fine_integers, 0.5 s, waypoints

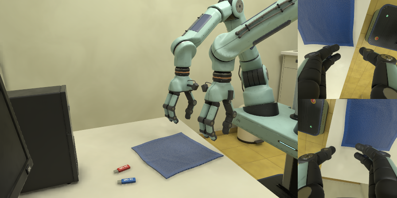R 580 -58 850, 8 2 -100, 95 29 8, 57, tips 0 -47 177, 15 32 178, -15 32 178. L 536 151 859, 8 3 -100, -96 -28 -8, 57, tips 0 47 177, 15 -32 178, -15 -32 178. Camera 977 805 1208, -28 -92 -28, -95 30 -5
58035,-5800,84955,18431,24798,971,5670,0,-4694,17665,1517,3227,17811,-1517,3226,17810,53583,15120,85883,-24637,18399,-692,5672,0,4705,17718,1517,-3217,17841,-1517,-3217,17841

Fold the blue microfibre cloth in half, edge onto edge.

57677,-5205,81329,19268,24111,1131,3431,0,-3316,17573,1517,2434,17708,-1517,2433,17708,53389,13698,81240,-23973,19268,-863,3358,0,3297,17625,1517,-2346,17740,-1517,-2346,17740
